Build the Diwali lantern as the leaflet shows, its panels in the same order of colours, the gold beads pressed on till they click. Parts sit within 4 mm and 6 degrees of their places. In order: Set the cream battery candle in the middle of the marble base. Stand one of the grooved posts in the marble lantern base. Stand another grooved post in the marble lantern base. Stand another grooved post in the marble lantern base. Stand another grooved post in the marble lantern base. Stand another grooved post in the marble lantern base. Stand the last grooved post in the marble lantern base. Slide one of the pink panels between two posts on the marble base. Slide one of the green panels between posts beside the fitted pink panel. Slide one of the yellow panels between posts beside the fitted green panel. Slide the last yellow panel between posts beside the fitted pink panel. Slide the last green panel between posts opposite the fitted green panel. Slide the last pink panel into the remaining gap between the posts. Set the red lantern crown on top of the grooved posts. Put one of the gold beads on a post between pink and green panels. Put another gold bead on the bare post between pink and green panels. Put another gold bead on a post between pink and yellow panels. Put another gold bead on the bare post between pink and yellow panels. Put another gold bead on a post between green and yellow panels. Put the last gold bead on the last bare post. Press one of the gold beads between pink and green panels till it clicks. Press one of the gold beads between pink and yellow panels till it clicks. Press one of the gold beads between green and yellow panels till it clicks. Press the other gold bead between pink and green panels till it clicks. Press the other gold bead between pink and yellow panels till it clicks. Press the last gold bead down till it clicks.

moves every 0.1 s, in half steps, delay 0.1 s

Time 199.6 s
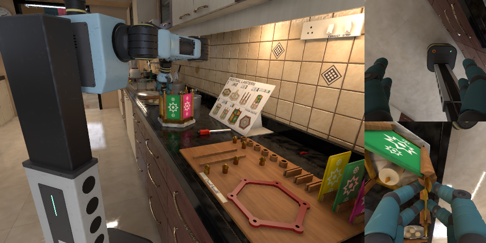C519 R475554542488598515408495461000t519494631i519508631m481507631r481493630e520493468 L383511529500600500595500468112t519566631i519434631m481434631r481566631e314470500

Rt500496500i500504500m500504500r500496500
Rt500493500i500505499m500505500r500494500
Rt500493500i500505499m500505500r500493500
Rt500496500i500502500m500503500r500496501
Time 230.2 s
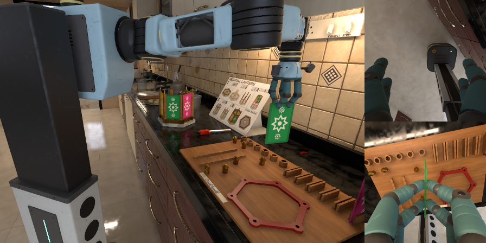C519 R587535409501600499521499402000t519494630i519507630m481506631r481494630e538483351 L393511504500600500595500468112t519566631i519434631m481434631r481566631e323470476

R398460645501514501500t500519490i500472481r500528481e549516586
R400460644501514501500
R401460645501514501500
R403460644501514501500
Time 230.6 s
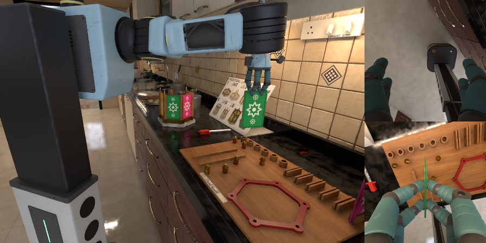C519 R570528435501600500512500401000t519494630i519507630m481506631r481494630e546485363 L393511504500600500595500468112t519566631i519434631m481434631r481566631e323470475

R401460642501514501500
R401460642501514501500
R401458642501514501500
R401460642501514501500e498500660 Le500500500
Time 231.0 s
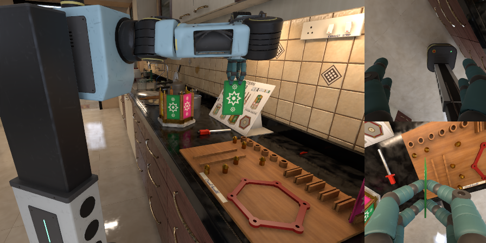C519 R556522457500600500504500400000t519494630i519507630m481506631r481494630e552488384 L393511504500600500595500468112t519566631i519434631m481434631r481566631e323470475

R401460642501514501500e483492661
R401460642501514499500e469472652
R403460641501514499500e455452646
R403458641501514499500e439438642
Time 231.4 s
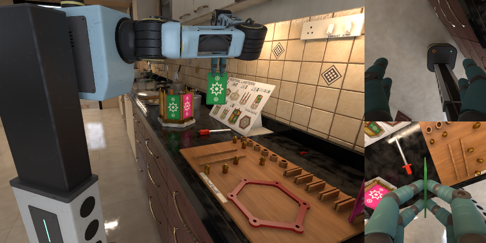C519 R541516480499600499497499400000t519494630i519507630m481506631r481494630e551487408 L393511504500600500595500468112t519566631i519434631m481434631r481566631e323470475

R404458640501516499500e422438641
R405458638501516499500e407446634
R416462626504514499500
R427468606504512499500
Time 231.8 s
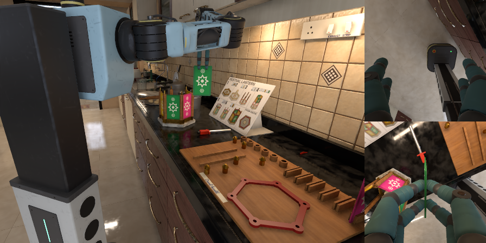C519 R526510502499600499489498401000t519494630i519507630m481506631r481494630e540478430 L393511504500600500595500468112t519566631i519434631m481434631r481566631e323470475

R451480570
hold
hold
hold
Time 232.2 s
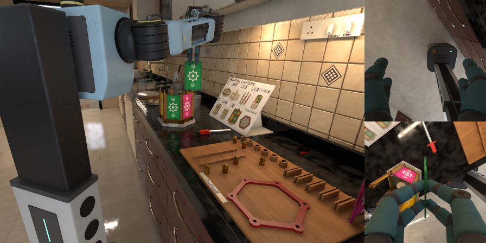C519 R517506516500600499484499401000t519494630i519507630m481506631r481494630e528474443 L392511505500600500595500468112t519566631i519434631m481434631r481566631e323470475

hold
hold
hold
hold
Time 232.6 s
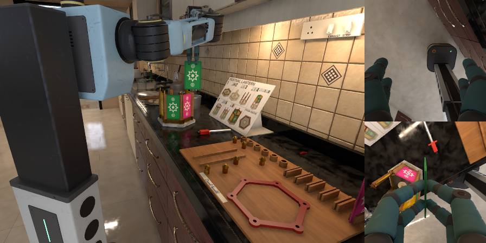C519 R517506516500600500484500401000t519494630i519507630m481506631r481494630e528474443 L393511504500600500595500468112t519566631i519434631m481434631r481566631e323470475

R503498497
R504500496
hold
hold
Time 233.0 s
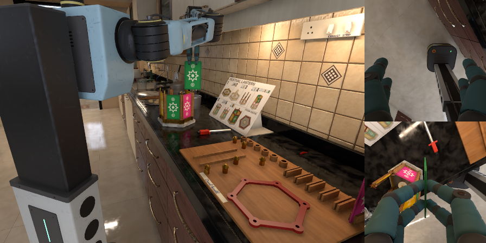C519 R517506516500600500484500401000t519494630i519507630m481506631r481494630e528474443 L393511504500600500595500468112t519566631i519434631m481434631r481566631e323470475

hold
hold
B502502500
B509508500
B520517500
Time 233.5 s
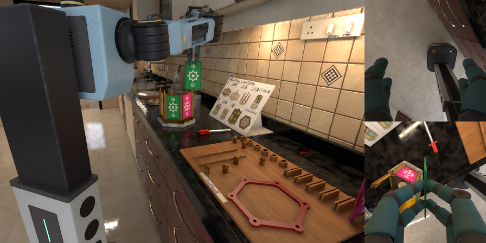C519 R517507516500600500484500401000t519494630i519507630m481506631r481494630e528474443 L393511505500600500595500468112t519566631i519434631m481434631r481566631e323470475

B530525499
B539532499
B545538499
B548541499
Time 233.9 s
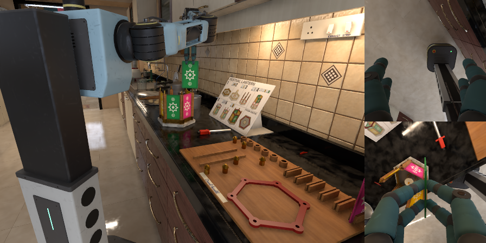C519 R512507529500600501483501401000t519494630i519507630m481506631r481494630e522474457 L388511518500600500595500468112t519566631i519434631m481434631r481566631e318470490

Rt500518491i500471480 B548541499
B546539500
B543536500
B536531499
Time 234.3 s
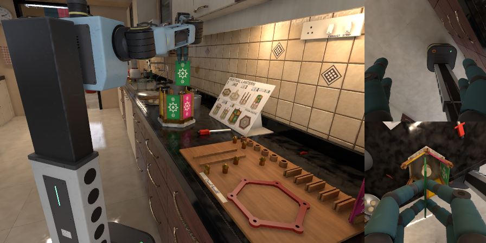C519 R502507555500600500483500401000t519494631i519507630m481506631r481494630e513474481 L377511544500600500595500468112t519566631i519434631m481434631r481566631e308470514

B528524499
B518515500
hold
hold
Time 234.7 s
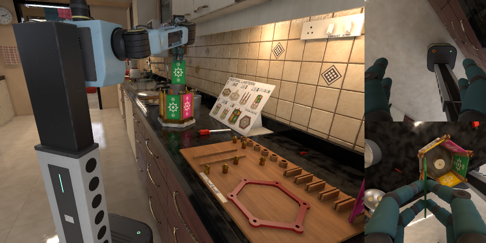C519 R496507571500600500483500401000t519494631i519507630m481506631r481494630e508474496 L371511560501600499595499468112t519566631i519434631m481434631r481566631e302470529

hold
hold
hold
hold
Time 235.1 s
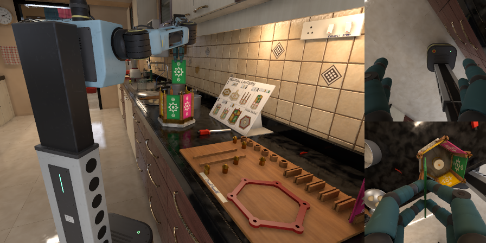C519 R497506568500600501483501401000t519494631i519507630m481506631r481494630e507474496 L372510557500600500595500468112t519566631i519434631m481434631r481566631e302470530

hold
hold
hold
hold
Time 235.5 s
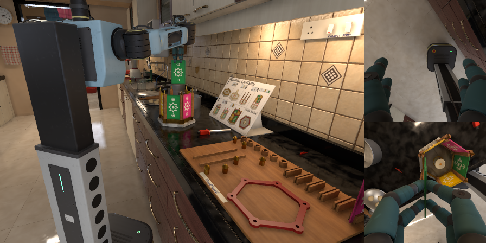C519 R496507570500600500483500401000t519494631i519507630m481506631r481494630e507474497 L372511559500600500595500468112t519566631i519434631m481434631r481566631e302470530

hold
hold
R500506508500498500500
R501512516
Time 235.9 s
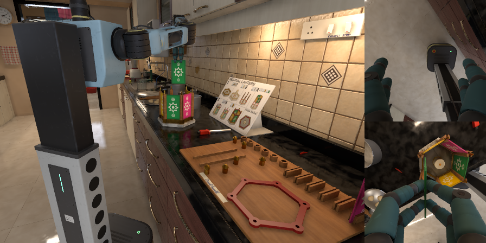C519 R497507570500600500483500401000t519494631i519507630m481506631r481494630e507474497 L372511559500600500595500468112t519566631i519434631m481434631r481566631e302470530

R502518520500496500500
R502522520
R501528513
R500532506
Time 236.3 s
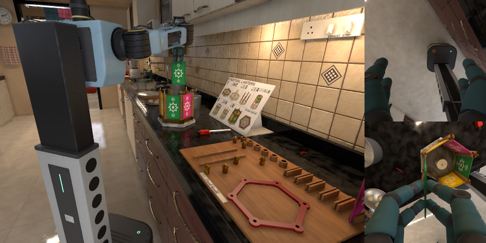C519 R497509573500600500485500401000t519494631i519507630m481506631r481494630e504475499 L372511559500600500595500468112t519566631i519434631m481434631r481566631e302470530

R500536500
R500536497
R501536496
R501534496
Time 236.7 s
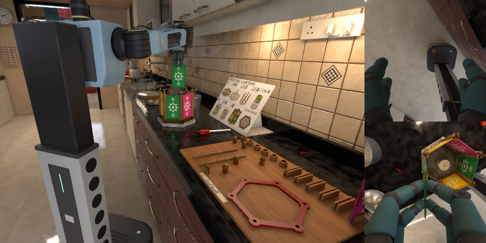C519 R497514574500600500485500401000t519494631i519507630m481506631r481494630e505477499 L372511559500600500595500468112t519566631i519434631m481434631r481566631e302470530

R501526496
R500514497499500501500
hold
hold
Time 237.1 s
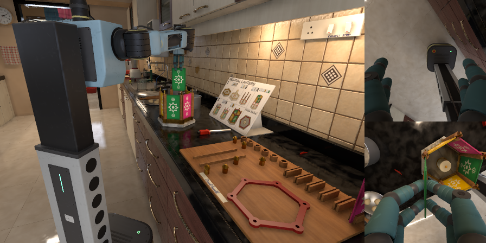C519 R497519574500600500485500401000t519494631i519507630m481506631r481494630e506479499 L372511559500600500595500468112t519566631i519434631m481434631r481566631e302470530

hold
hold
R501530496
R501560496
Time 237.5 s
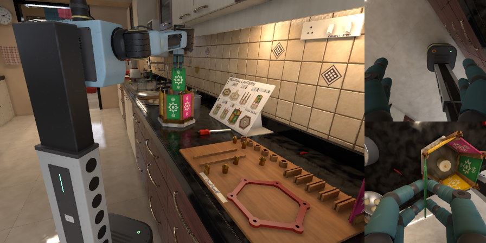C519 R497519574499600499485499401000t519494631i519507630m481506631r481494630e505479499 L372511559500600500595500468112t519566631i519434631m481434631r481566631e302470530

R501590496
R500602497
R500610497
R500610497
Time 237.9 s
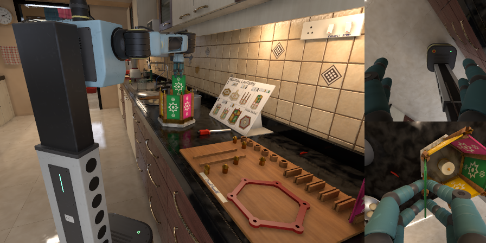C519 R497530574499600499485499401000t519494631i519507630m481506631r481494630e507484498 L372511559500600500595500468112t519566631i519434631m481434631r481566631e302470530

R500602497
R500592497
R500574497
R500558497
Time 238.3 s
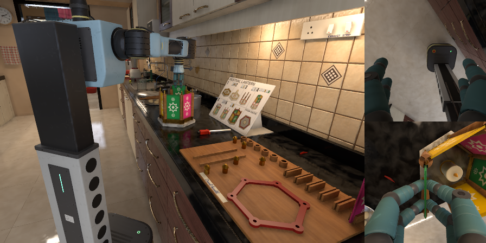C519 R497546574499600499485499401000t519494631i519507630m481506631r481494630e508491498 L372511559500600500595500468112t519566631i519434631m481434631r481566631e302470530

R500536497
hold
hold
R499502496
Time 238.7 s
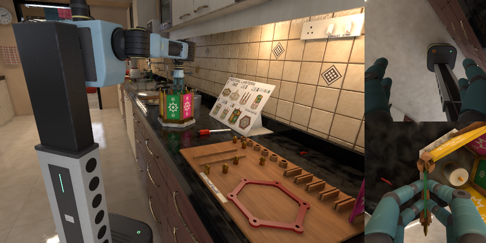C519 R497554574499600499485499401000t519494631i519507630m481506631r481494630e507494498 L372511559500600500595500468112t519566631i519434631m481434631r481566631e302470530

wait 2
Rt500514493i500477486m500477486r500522486
Rt500505498i500492496m500492496r500508496
Rt500499500i500501500m500501500r500499500
R500500497t500497500i500503500m500503500r500497500
Rt500495500i500504500m500504500r500495500
Rt500493500i500506500m500506500r500494500
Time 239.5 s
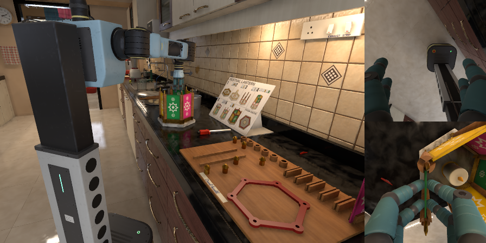C519 R497554574499600499485499401001t519492631i519509631m481509631r481491631e507494498 L372511559500600500595500468112t519566631i519434631m481434631r481566631e302470530

Rt500495500i500504500
Rm500503500r500498500
R500494497
R500476497
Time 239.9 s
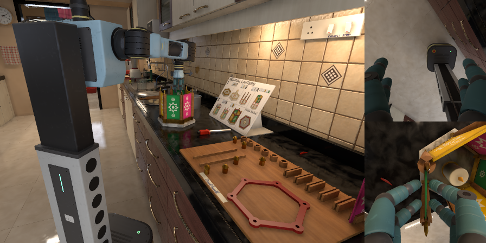C519 R497554574499600499485499401011t519486631i519514631m481514631r481486631e507494498 L372511559500600500595500468112t519566631i519434631m481434631r481566631e302470530

R501450496
R503416492
R510392482
R534406445500496500500
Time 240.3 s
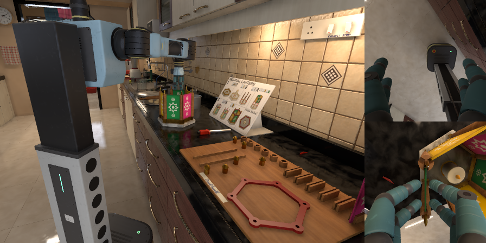C519 R497548574499600499485499401012t519486631i519514631m481514631r481486631e508492498 L372511559500600500595500468112t519566631i519434631m481434631r481566631e302470530

R558438405500492500500
R579474371500488500500
R590498355500486500500
R595512348499486501500
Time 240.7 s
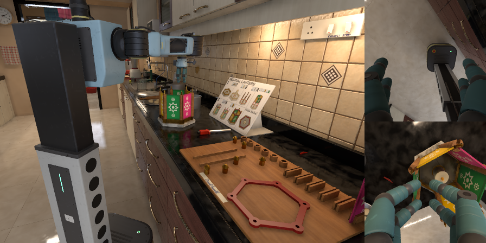C519 R504536563500600500488500401012t519486631i519514631m481514631r481486631e517488487 L372511559500600500595499468112t519566631i519434631m481434631r481566631e302470530

R595518345497486500500
R593518346497486500500
R593518346497486500500
R593518346497486500500
